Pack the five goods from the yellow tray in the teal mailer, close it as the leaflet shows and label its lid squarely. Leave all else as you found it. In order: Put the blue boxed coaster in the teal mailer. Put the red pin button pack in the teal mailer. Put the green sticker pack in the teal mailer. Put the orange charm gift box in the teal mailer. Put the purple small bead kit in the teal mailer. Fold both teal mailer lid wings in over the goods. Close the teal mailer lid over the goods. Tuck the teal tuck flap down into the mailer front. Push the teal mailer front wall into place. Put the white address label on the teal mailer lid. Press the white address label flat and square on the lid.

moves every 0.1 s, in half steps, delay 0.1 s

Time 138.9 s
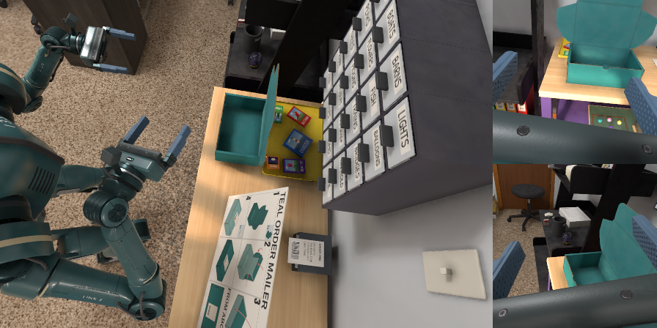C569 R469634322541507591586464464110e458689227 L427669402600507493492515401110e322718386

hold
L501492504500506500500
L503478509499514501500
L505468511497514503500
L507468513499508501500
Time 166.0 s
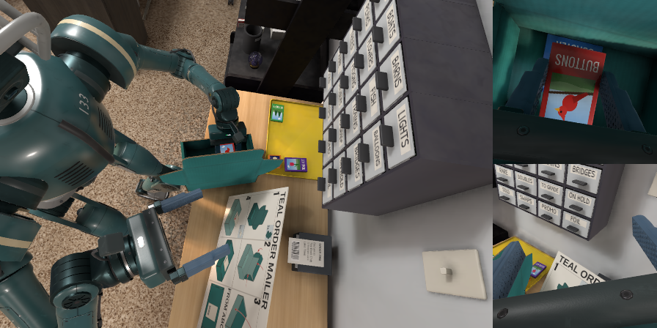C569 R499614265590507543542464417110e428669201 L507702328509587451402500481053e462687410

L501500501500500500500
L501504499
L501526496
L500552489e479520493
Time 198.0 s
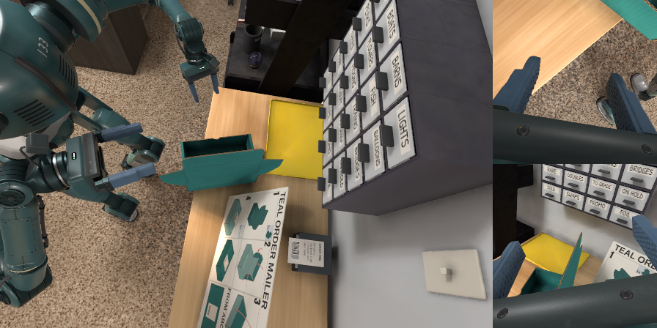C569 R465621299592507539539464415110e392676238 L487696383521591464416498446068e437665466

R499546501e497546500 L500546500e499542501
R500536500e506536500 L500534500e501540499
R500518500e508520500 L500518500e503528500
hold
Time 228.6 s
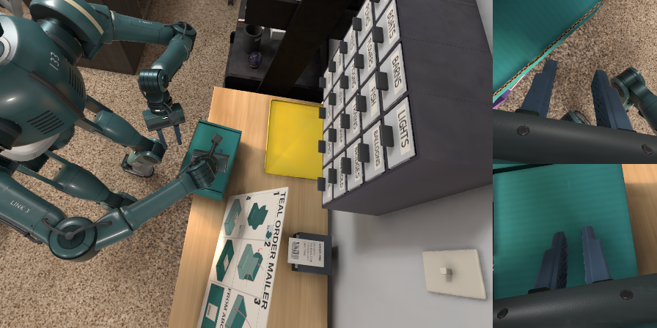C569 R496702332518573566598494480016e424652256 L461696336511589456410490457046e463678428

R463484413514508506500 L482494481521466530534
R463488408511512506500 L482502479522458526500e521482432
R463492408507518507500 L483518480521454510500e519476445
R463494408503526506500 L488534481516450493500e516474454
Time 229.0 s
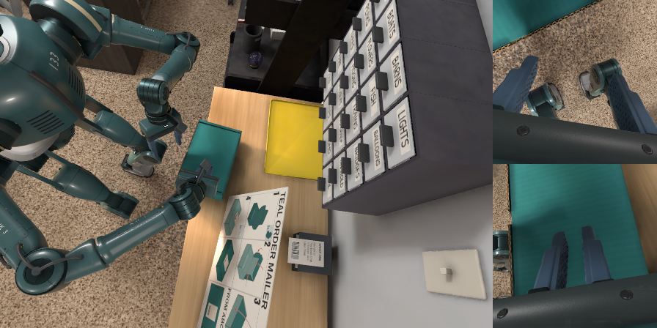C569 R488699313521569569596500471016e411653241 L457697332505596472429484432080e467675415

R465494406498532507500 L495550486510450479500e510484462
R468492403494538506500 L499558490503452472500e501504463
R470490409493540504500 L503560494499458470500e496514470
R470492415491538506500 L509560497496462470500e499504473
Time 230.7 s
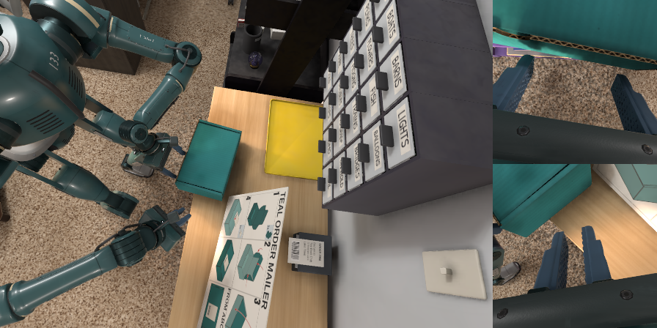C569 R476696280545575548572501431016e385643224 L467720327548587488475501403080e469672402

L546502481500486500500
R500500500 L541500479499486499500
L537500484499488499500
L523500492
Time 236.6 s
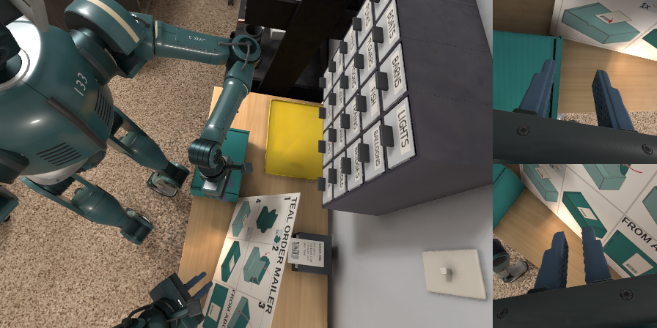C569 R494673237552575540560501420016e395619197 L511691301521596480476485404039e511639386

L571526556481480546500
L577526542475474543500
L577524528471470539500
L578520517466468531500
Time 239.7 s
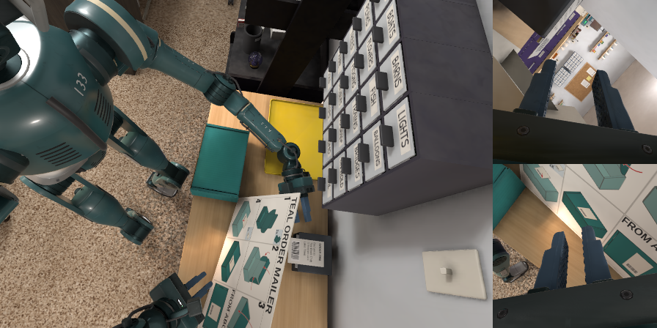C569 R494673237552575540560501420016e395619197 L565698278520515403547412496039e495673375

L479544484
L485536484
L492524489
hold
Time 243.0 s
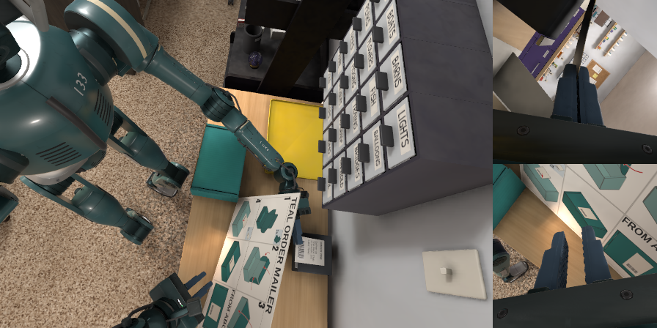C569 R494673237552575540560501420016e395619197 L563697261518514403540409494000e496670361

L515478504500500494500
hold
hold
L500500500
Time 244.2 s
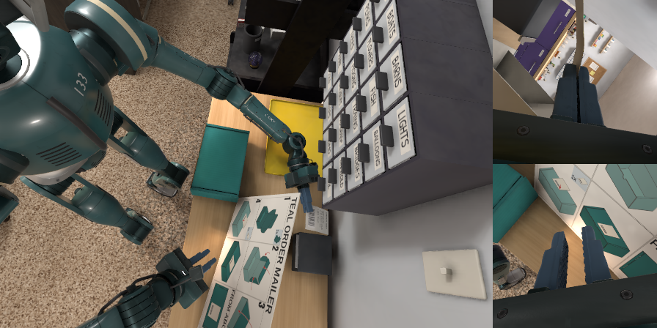C569 R496676254555572541564494424016e402619198 L569689290519512403538408496000e497670385

R505514576497492491500e545494515 L473488607499502504500
R506514578499490493500e546498516 L449490597
R507512576500490494500e549504519 L429492585500500503500
R506512575501490496500e548510521 L411496569500500503500
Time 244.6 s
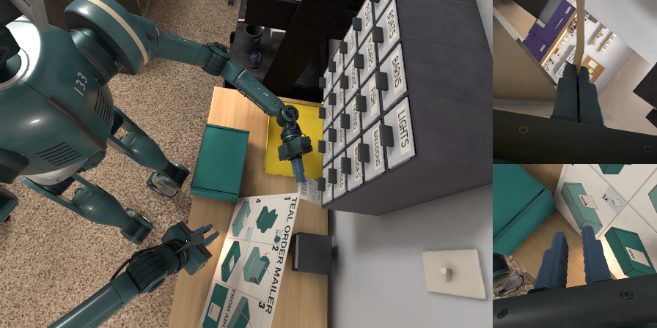C569 R498680270556570544569490428016e412619202 L559687311519512403540408496000e489669408

R507508576503490497500e552508525 L403494561
R507510576506492503500 L397496552499504501500
R509508578507492504500 L396496548
R509508578507492507500 L392500541500504500500
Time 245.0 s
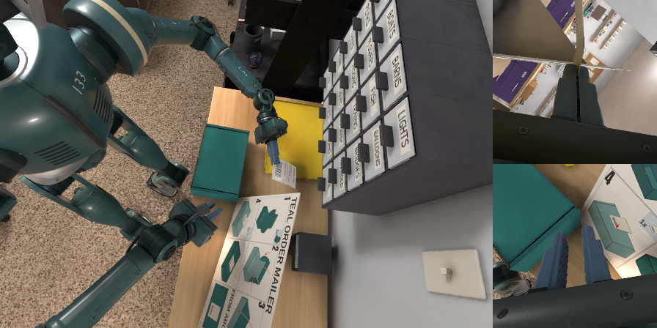C569 R500682287552569550574493433016e423622207 L538686323517513402541409495000e475663427

R512506578508494509500 L391498537499504499500
R512508578508494509500e553510540 L388500531497504500500
R512510575508494509500e552512545 L389504527
R510508571508494509500e543508539 L389506521
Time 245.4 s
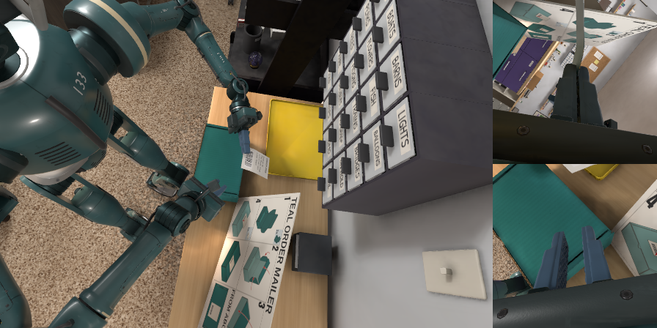C569 R502683303545569557577502436016e434625216 L514686329515512402541409495000e461657439

R509506564507496507500 L392506515
R506506550506498506500 L409508510
R505504540504498504500 L431506506
R502504523 L462504504
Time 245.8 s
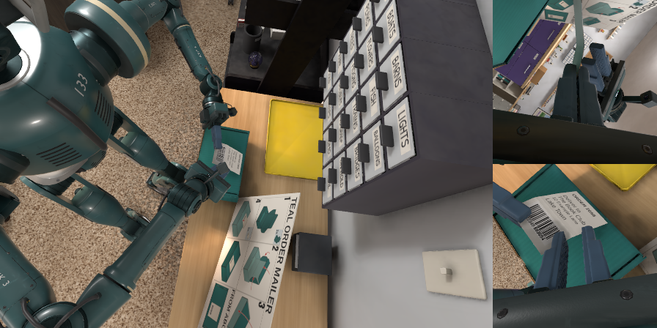C569 R504685314541568561578509438016e441627223 L495688331515512402541409495000e446656444

hold
hold
hold
L507510496
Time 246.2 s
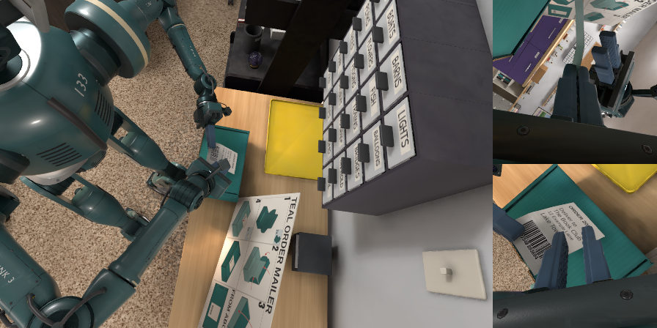C569 R504685315540568561578509438016e441627224 L493688332515512402540409495000e445656444

L514520492501502501500
L510526493503502509500
L501526499503502517500
L493522501504500527500
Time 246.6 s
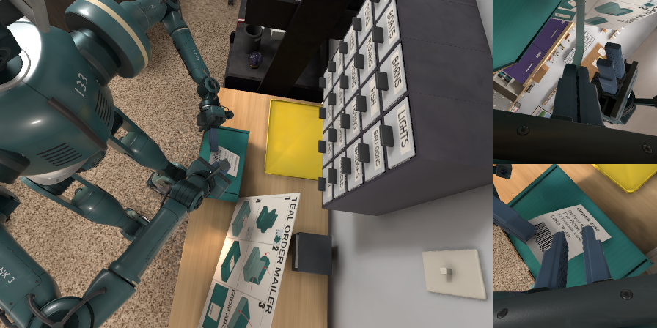C569 R504685315540568561578509438016e441627224 L495692330513514402546411493000e449657442

L493518501505500534500
L492516500505500537500
L494516503507500533500
L496510501504500521500
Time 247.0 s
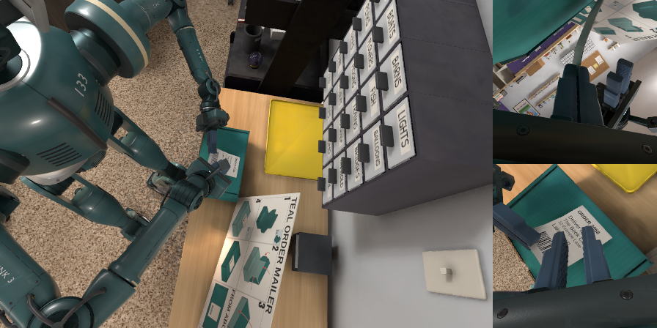C569 R504685315540568561578509438016e441627224 L494696331509520402566426490000e455652443

L499504501
hold
L500500500
R501502501
R506510506501500501500
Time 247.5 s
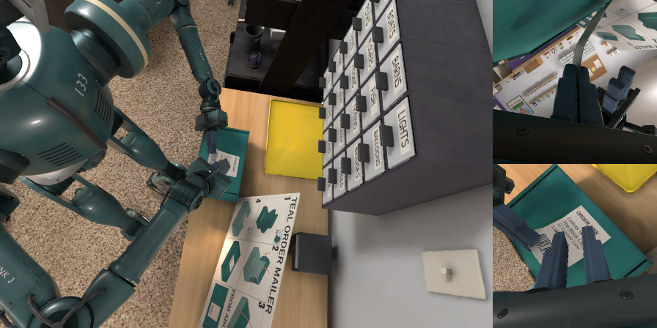C569 R504685315540568561578509438016e441627224 L493697331508521403569428490000e456652443

R508522511503500503500
R511530520506500506500
R512536524507502507500
R517542529507504510500
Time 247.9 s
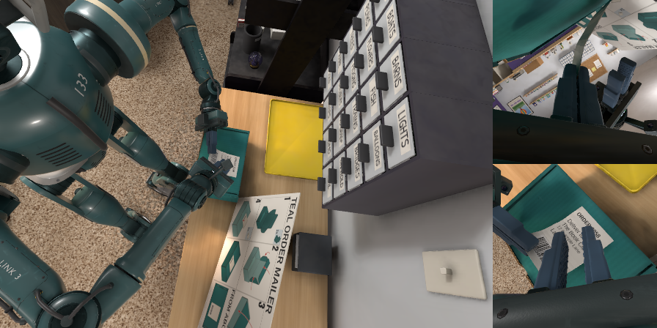C569 R506690318538568563578513439016e444632227 L493697331508521403569428490000e456652443

R519546531507504510500
R518544530507504507500
R515542524507504504500
R511538514
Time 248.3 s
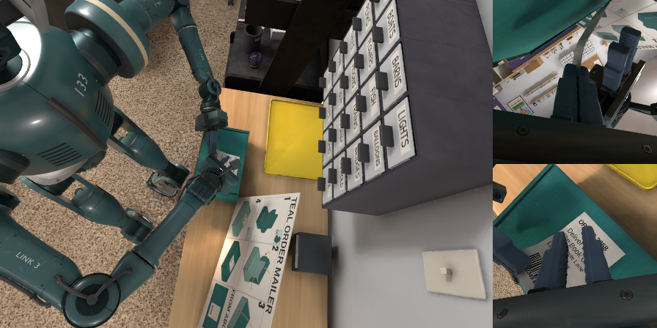C569 R510699324536567565575521437016e446641234 L493697331508521403569428490000e456652443

R507532510501502501500
R503524506
R501518501
R501512499
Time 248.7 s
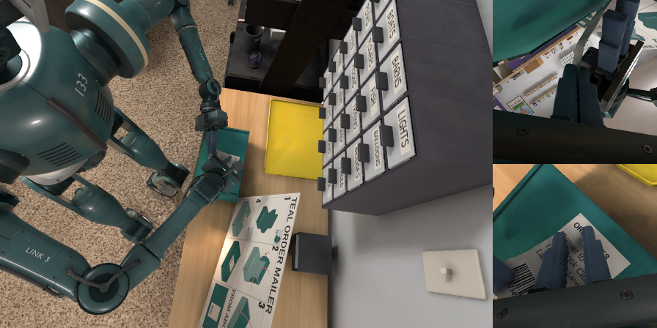C569 R511706326536566566574522437016e447645237 L493697331508521403569428490000e456652443

hold
hold
hold
L497496500500500500514
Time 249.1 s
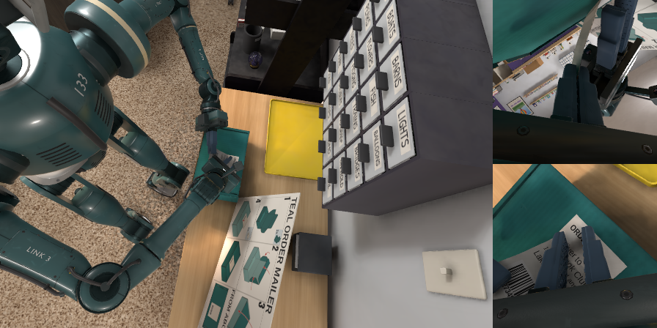C569 R511706326537566566574522437016e447645237 L494697331508521403569428490000e456652443

hold
L500496500
hold
hold
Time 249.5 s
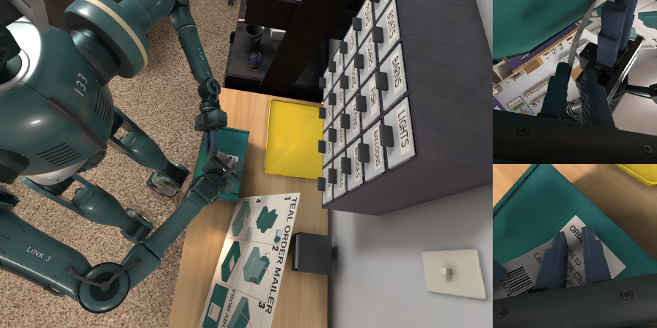C569 R511706326537566566574522437016e447645237 L493696331508521403569428490014e456651443

hold
hold
hold
L502496523
L505490545
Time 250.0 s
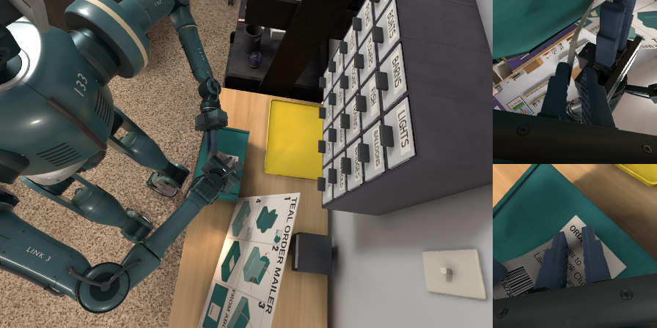C569 R511706326537566566574522437016e447645237 L493696331508521403569428490014e455650444

L506484552502504493500
L506478544502508484500
L504480527503514477500
R499504499 L500488508503518472500
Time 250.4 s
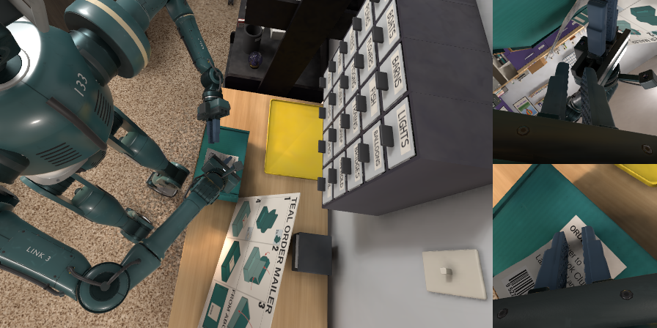C569 R511706326537566566574522437016e447645237 L494692341506522403563423486014e452643447

R496496499500502503500 L499492499505518468500
R490490498499502504500 L497494497503518466500
R479490501 L494494494505518468500
R475500502e500486494 L496496493505518468500
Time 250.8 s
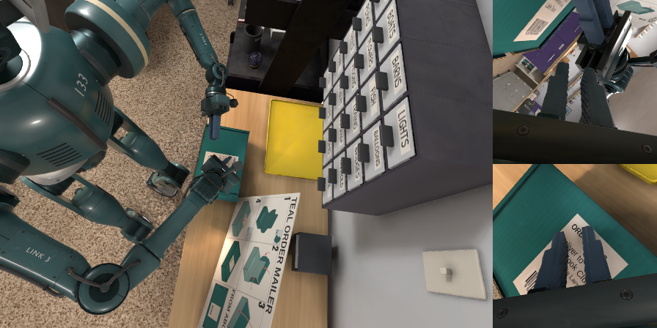C569 R510705326536567565573523436016e447643236 L494690341498524403541412477014e454642447

R483514503e500498500 L496496493505518468500
R491520503e500506503 L496496493505520468500
R493504501 L496496493503520469500
R490490501 L496496493505518468500
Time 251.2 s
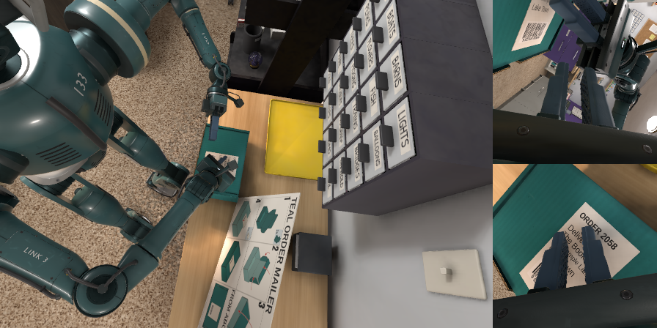C569 R507706327536566565573523436016e446642235 L493689339491529405515406470014e458641446

R483490503 L496496493505518468500
R474496505 L496494493505518468500
R479514504 L497496494505518468500
R490520501 L499496496505518468500
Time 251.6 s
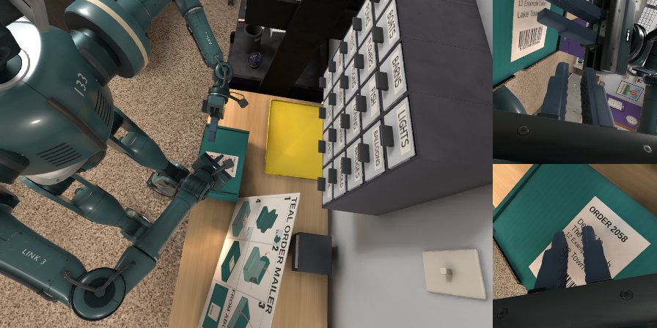C569 R503705327536567565573523436016e446642234 L492689338486535407488407466014e461639446

R496504501 L499496496505520468500
R490490501 L500496497503520469500
R483488503 L501496499503518469500e501504499
R474496505 L501494501503518466500e493512498
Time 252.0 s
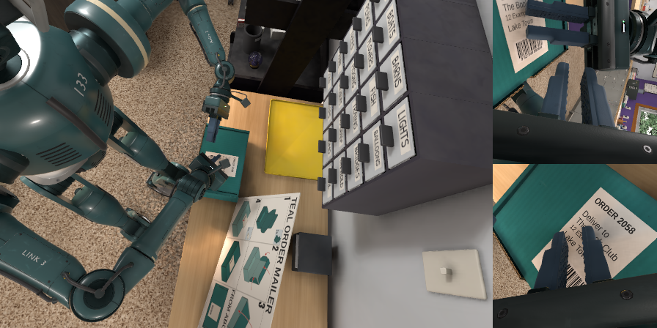C569 R501705328536567565573523436016e445643233 L492688337483542411462414467014e463638445

R480514505 L503494503505518468500
R489522503 L503496503505518468500
R494504500 L501496504505518468500
R492488500 L503496506505518468500
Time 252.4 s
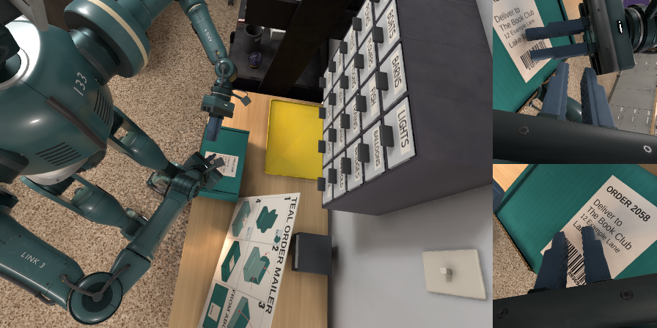C569 R497707329536566565574523436016e443645232 L492687338482549415438427471014e462638445

R483488503 L506496506503518469500
R474498505 L504496507503520469500e494510500
R479514504 L506494509505520468500e489520500
R491520503e496514501 L506494509505518468500e489516500
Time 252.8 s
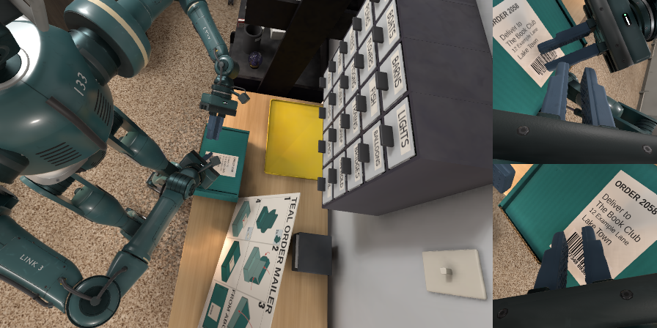C569 R493706329536567565573523436016e442647231 L493686339483556419419445479014e461640445

R496504501e499500499 L507496507505518468500
R491488503500500500500e499494496 L507496507505518468500
R482488504e494500491 L507496510505518468500
R474496505 L507494510503518469500
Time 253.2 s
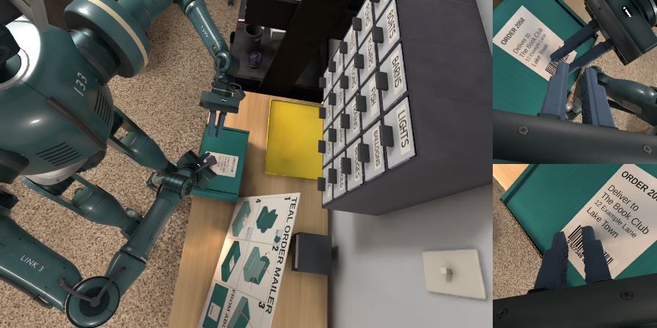C569 R492705330536567565573523436016e441647230 L495685341487562423406467489014e459641445

R479514504 L507494510503518469500
R491522503 L507496507505516470500
L503498506505510482500
R499506499
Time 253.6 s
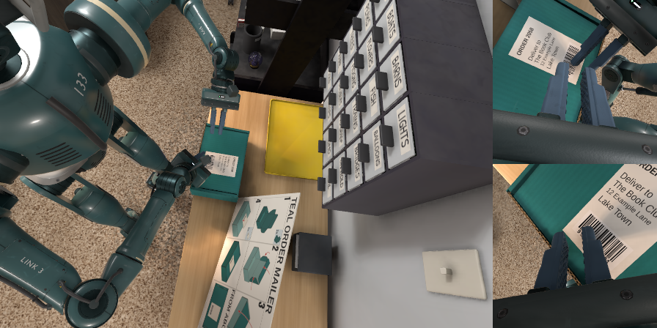C569 R488707330536566566574523436016e440651230 L496684343492567426401489500014e458642446

R499496499
R499484499
R500484500
hold
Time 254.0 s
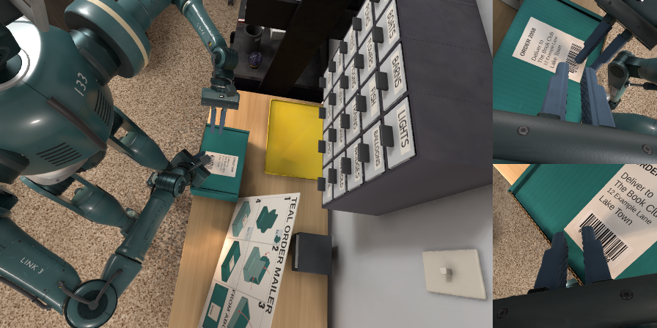C569 R488705330536567565574523436016e440649229 L496684343492567426401489501014e458642446

hold
R500474492500500500540 L503494503499500499540
R499446482500500500540e500456477 L504488504499500499540
R496430459497504500540e491442462 L504482504500500500540
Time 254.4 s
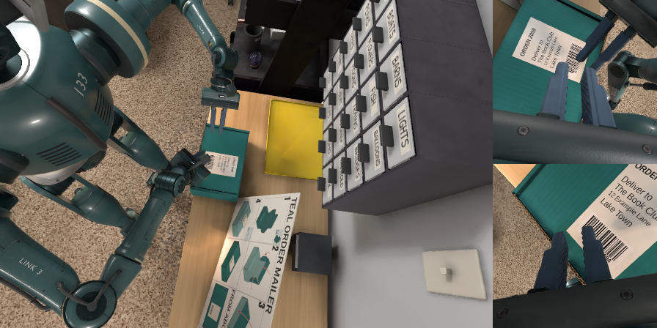C569 R488701329536567565573523436025e440645227 L496683343493567426401490501024e457643446

R495434438493508498540e477440450 L504480504500500500540
R498442415490514496540e461446443 L504476504500500500540
R500452402486518494533 L506476506499500501534
R502462393480524494500 L506478506
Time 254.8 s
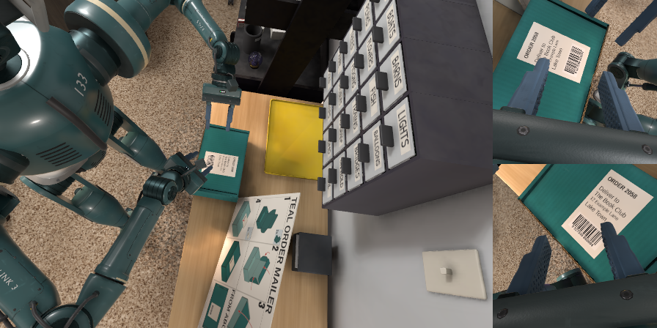C569 R487688315542569559569518430061e432634215 L497678344493567426401490501060e456644446

R502470395478526491500 L507480504500500500500
R501478410480526491500 L504484504
R502484428483522494500e469478477 L504486504
R501492460489512497500 L501492501
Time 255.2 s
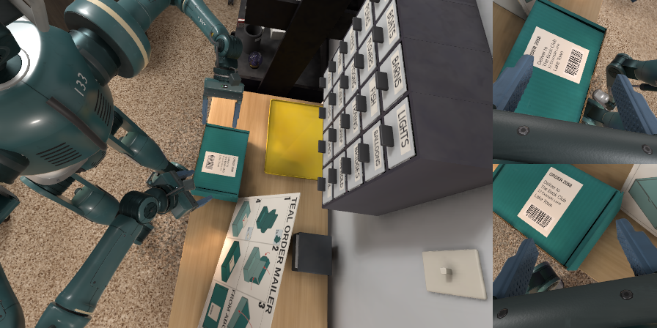C569 R487682294555574540555503417080e423629208 L498674346493567426401490501081e456644446

R500498486496504499500
hold
L500500500
hold
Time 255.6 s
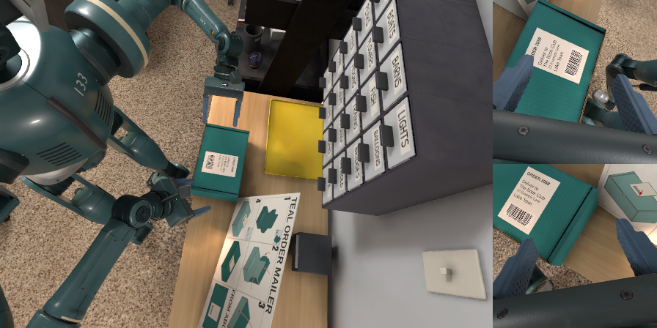C569 R487681291557574535553500415080e422628207 L498674346492567426401490501081e457644446

hold
hold
R500502503
hold
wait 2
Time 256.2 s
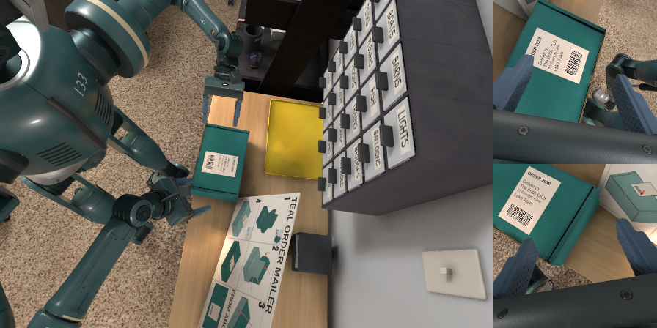C569 R487681292557574535553500415080e422629207 L498674346492567426401490501081e457644446

hold
hold
hold
hold
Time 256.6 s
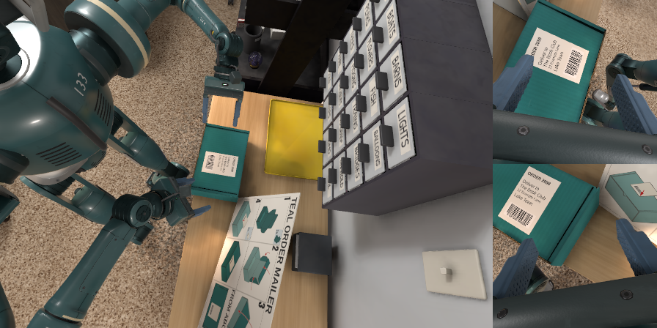C569 R487681292557574535553500415080e422628207 L498674346492567426401490501081e457644446

hold
hold
hold
hold
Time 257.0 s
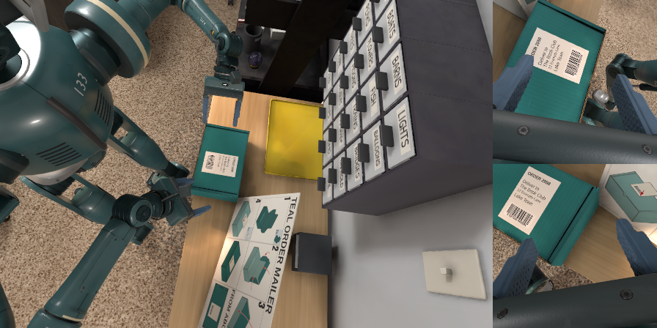C569 R487681291557574535553500415080e422628207 L498674346492567426401490501081e457644446

done
